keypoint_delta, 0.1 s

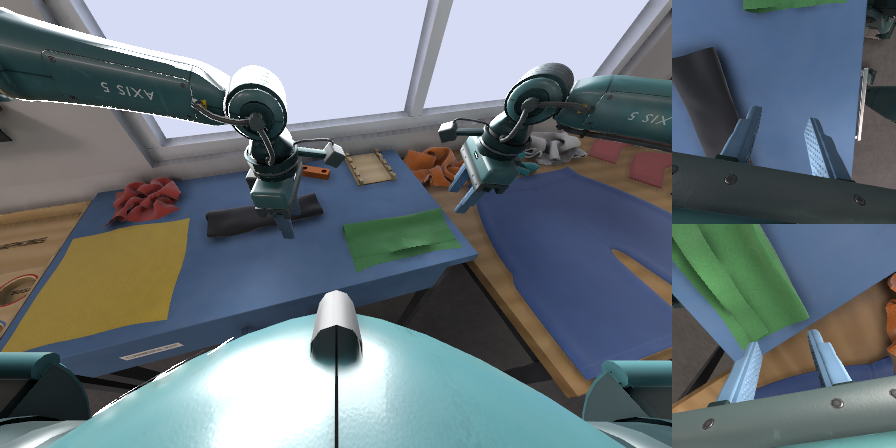R 259 318 354, -6 99 12, 8 -12 99, 48. L -83 309 279, 2 100 6, -9 6 -99, 46. Base. Head 0 49. Camera 1210, 0 75 66, 100 0 0

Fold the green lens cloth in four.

R495501508494498495512503493 L514503510490500493511501499 B500500500
